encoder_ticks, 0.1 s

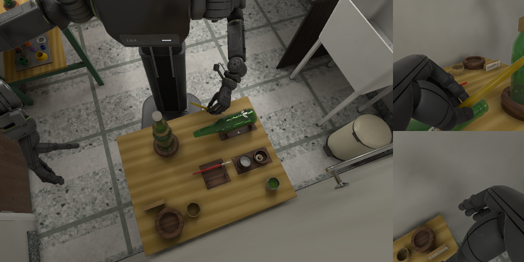R joints 80 64 -65 112 78 -65 99, 548 -189 422, 11 75 -65, 84 -42 -34, 81, tips 13 -10 103, 18 89 104, 3 90 105, -11 90 102, -24 88 86. L joints -57 19 17 133 88 -30 -29, 264 209 146, 28 -63 -72, -95 -7 -30, 6, tips 13 -28 105, 17 -47 106, 4 -47 105, -11 -47 103, -23 -42 92. Torso joints 819. Base. Camera 692 121 998, -36 3 -93, 3 100 2
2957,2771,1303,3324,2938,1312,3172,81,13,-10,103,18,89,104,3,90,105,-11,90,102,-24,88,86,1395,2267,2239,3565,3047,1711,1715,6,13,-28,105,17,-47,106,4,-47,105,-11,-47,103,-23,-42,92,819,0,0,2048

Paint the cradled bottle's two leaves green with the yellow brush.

2957,2771,1303,3324,2938,1312,3172,81,13,-10,103,18,89,104,3,90,105,-11,90,102,-24,88,86,1394,2267,2240,3566,3050,1710,1714,0,14,-40,101,17,-38,103,4,-45,104,-10,-45,102,-23,-42,92,819,0,0,2048
